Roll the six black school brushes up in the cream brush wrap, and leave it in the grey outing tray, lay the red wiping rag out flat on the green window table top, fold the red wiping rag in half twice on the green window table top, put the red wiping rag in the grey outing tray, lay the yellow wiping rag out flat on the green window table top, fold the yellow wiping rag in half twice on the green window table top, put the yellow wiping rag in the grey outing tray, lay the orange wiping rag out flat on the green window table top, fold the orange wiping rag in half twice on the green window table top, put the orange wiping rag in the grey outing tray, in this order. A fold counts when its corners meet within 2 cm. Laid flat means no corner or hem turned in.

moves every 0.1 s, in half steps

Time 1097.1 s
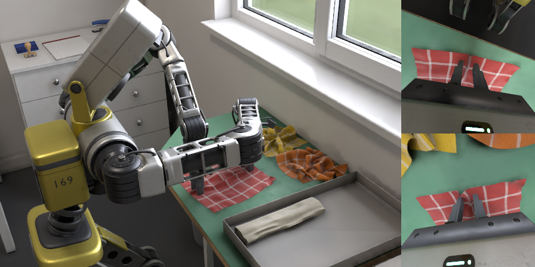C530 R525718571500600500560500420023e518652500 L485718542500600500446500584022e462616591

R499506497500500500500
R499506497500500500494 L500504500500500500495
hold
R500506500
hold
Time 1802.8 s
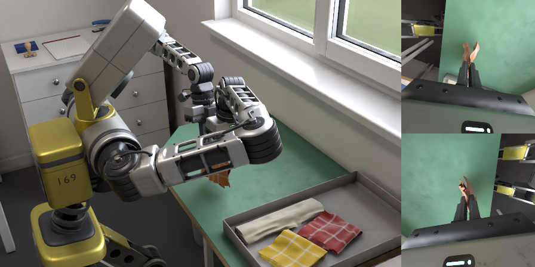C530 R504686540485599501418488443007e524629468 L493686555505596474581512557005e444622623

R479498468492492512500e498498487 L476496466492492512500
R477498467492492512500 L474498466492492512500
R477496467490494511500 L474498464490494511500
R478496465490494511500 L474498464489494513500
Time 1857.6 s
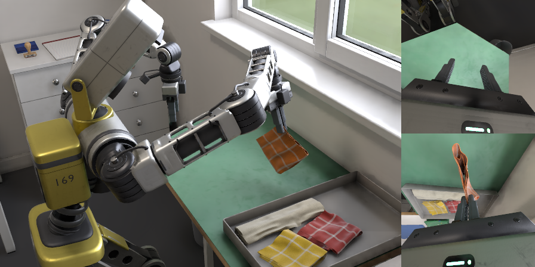C530 R549673550525595482563498578004e517624490 L466684601500600500506500600060e404620636

R531504502498466493500
R530506504500466494500
R531504502502468494500
R529504501502468494500
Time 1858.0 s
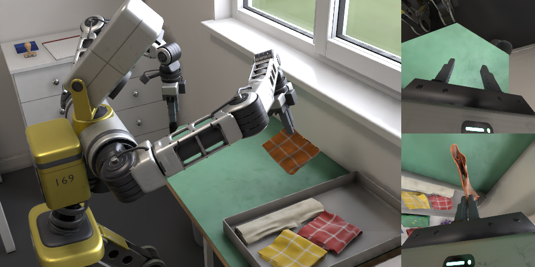C530 R556674551533594489542496591004e519625487 L466684601500600500506500600060e404620636

R529504501502470494500
R528504503503470492500
R528504503502472494500
R527504501502474494500
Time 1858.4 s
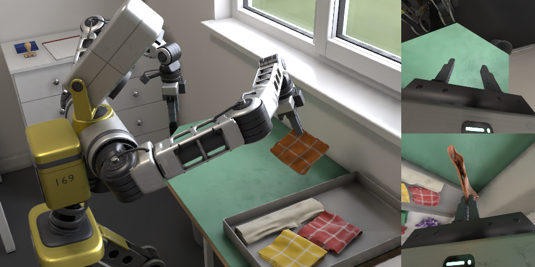C530 R562675552539592498520493598004e520626483 L466684601500600500506500600060e404620636

R527504501502476494500
R525504500504478495500
R523504500503480497500
R523504500503480497500
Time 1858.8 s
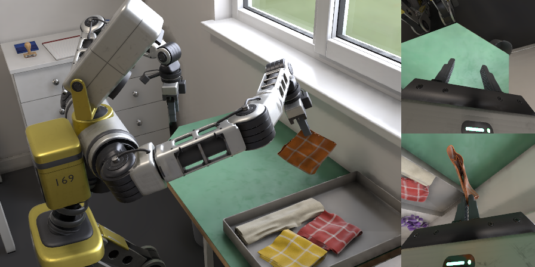C530 R568676552541591507504491599004e521628480 L466684601500600500506500600060e404620636

R523504500503482497500
R523504500503482497500
R522504499503482497500
R522504499503484497500
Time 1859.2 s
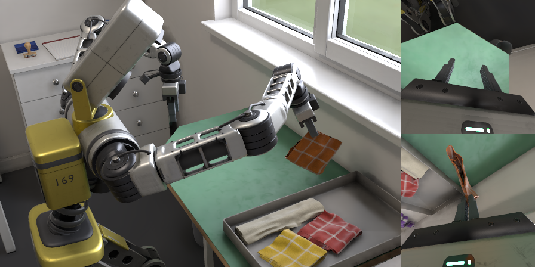C530 R572677552542590514490489599004e522630477 L466684601500600500506500600060e404620636

R522504499505486498500
R522506499504486499500
R520506498503486499500
R520504498503488499500
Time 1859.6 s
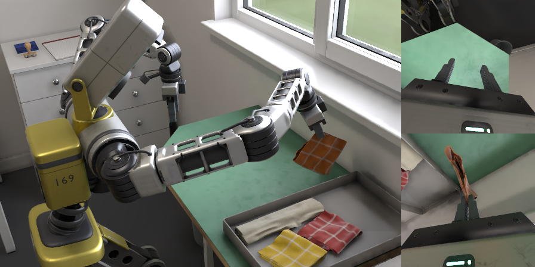C530 R577678551541589521480486597004e523632475 L466684601500600500506500600060e404620636

R520504498504490499500
R518504498504490499500
R511504498
hold
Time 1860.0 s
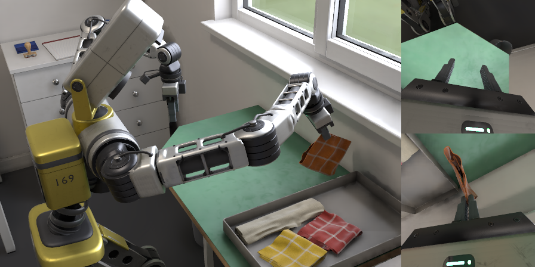C530 R580679551540588526474484595004e524634473 L466684601500600500506500600060e404620636

hold
hold
hold
hold
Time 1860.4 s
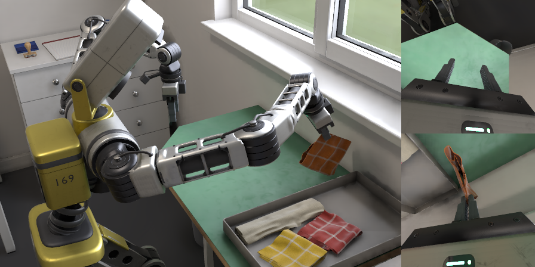C530 R580679551540588526474484595004e524634473 L466684601500600500506500600060e404620636

R497500501
hold
R498498499
hold
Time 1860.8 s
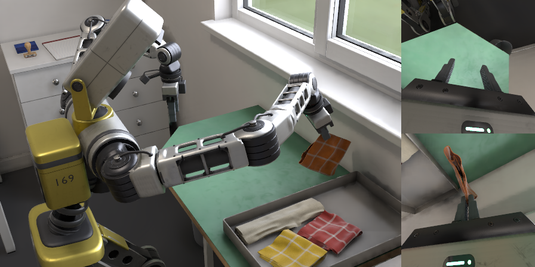C530 R580679551540588526474484595004e524634473 L466684601500600500506500600060e404620636

hold
hold
hold
hold
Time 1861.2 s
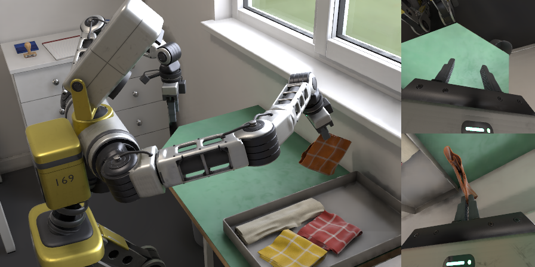C530 R580678551540588526474484595004e524634473 L466684601500600500506500600060e404620636

hold
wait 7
R503502492
R506502487502498501500
R508504482
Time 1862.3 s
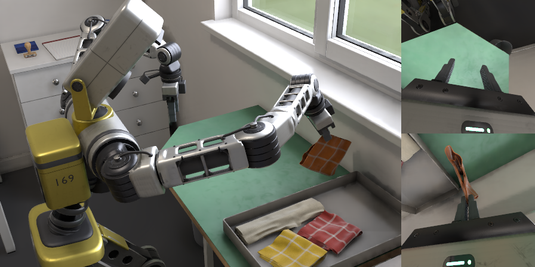C530 R581679549540588527473483595004e524634472 L466684601500600500506500600060e404620636

R508504482504500501500
R508504482
R509506480504500501500
R509506480504500501500
